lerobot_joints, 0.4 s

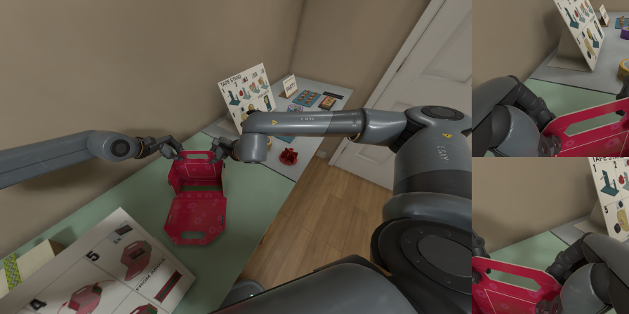R joints 68 73 -70 122 -134 48 -68, 537 -50 145, 17 59 -79, 96 -28 0, 13, tips 17 32 123, 25 61 124, 6 61 124, -13 40 67. L joints 78 72 -88 100 -77 25 -147, 574 59 145, -11 -50 -86, -97 24 -1, 0, tips 17 -41 121, 24 -55 124, 6 -55 124, -14 -42 56. Torso joints 630. Base. Head -16 46. Camera 127 -23 566, 67 -19 -72, -28 -96 0
{"right_j1.pos": 67.8, "right_j2.pos": 73.2, "right_j3.pos": -69.5, "right_j4.pos": 122.2, "right_j5.pos": -134.4, "right_j6.pos": 48.2, "right_j7.pos": -68.2, "right_grip.pos": 13, "right_thumb_x.pos": 17.0, "right_thumb_y.pos": 32.1, "right_thumb_z.pos": 123.1, "right_index_x.pos": 24.8, "right_index_y.pos": 61.5, "right_index_z.pos": 124.5, "right_middle_x.pos": 5.6, "right_middle_y.pos": 61.2, "right_middle_z.pos": 124.5, "right_ring_x.pos": -13.1, "right_ring_y.pos": 40.3, "right_ring_z.pos": 66.7, "left_j1.pos": 77.9, "left_j2.pos": 72.0, "left_j3.pos": -87.7, "left_j4.pos": 99.8, "left_j5.pos": -76.7, "left_j6.pos": 24.7, "left_j7.pos": -147.3, "left_grip.pos": 0, "left_thumb_x.pos": 17.1, "left_thumb_y.pos": -41.4, "left_thumb_z.pos": 121.5, "left_index_x.pos": 24.2, "left_index_y.pos": -54.6, "left_index_z.pos": 123.8, "left_middle_x.pos": 5.6, "left_middle_y.pos": -55.1, "left_middle_z.pos": 123.6, "left_ring_x.pos": -13.5, "left_ring_y.pos": -42.5, "left_ring_z.pos": 56.4, "t1.pos": 630.4, "forward.pos": 0.0, "left.pos": 0.0, "turn_left.pos": 0.0, "pan.pos": -16.1, "tilt.pos": 46.0}

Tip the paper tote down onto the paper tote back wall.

{"right_j1.pos": 67.9, "right_j2.pos": 73.3, "right_j3.pos": -69.5, "right_j4.pos": 122.2, "right_j5.pos": -134.4, "right_j6.pos": 48.3, "right_j7.pos": -68.2, "right_grip.pos": 0, "right_thumb_x.pos": 17.5, "right_thumb_y.pos": 38.5, "right_thumb_z.pos": 120.9, "right_index_x.pos": 24.8, "right_index_y.pos": 57.6, "right_index_z.pos": 123.0, "right_middle_x.pos": 5.6, "right_middle_y.pos": 57.1, "right_middle_z.pos": 122.6, "right_ring_x.pos": -13.1, "right_ring_y.pos": 40.2, "right_ring_z.pos": 64.9, "left_j1.pos": 77.8, "left_j2.pos": 72.0, "left_j3.pos": -87.6, "left_j4.pos": 99.8, "left_j5.pos": -76.6, "left_j6.pos": 24.8, "left_j7.pos": -147.3, "left_grip.pos": 0, "left_thumb_x.pos": 19.1, "left_thumb_y.pos": -54.3, "left_thumb_z.pos": 116.6, "left_index_x.pos": 23.2, "left_index_y.pos": -46.8, "left_index_z.pos": 120.7, "left_middle_x.pos": 5.6, "left_middle_y.pos": -49.5, "left_middle_z.pos": 121.1, "left_ring_x.pos": -13.4, "left_ring_y.pos": -42.2, "left_ring_z.pos": 56.8, "t1.pos": 630.4, "forward.pos": 0.0, "left.pos": 0.0, "turn_left.pos": 0.0, "pan.pos": -16.2, "tilt.pos": 46.0}
